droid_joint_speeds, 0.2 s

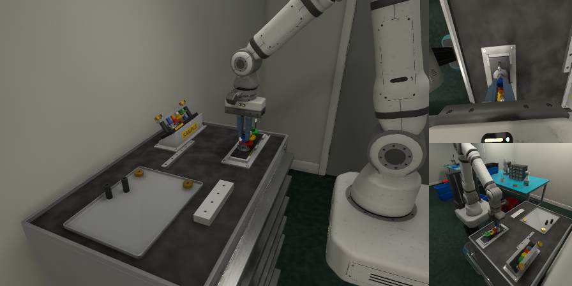R joints 7 8 125 0 47 -95, 450 -47 69, 0 0 -100, 100 -3 0, 11. Torso joints 517. Base. Camera 207 726 457, 36 -81 -46, -92 -40 -2

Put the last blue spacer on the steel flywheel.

[0.00, 0.04, 0.02, 0.00, -0.06, 0.00, 1.00, 0.000, 0.000, 0.000, 0.00]
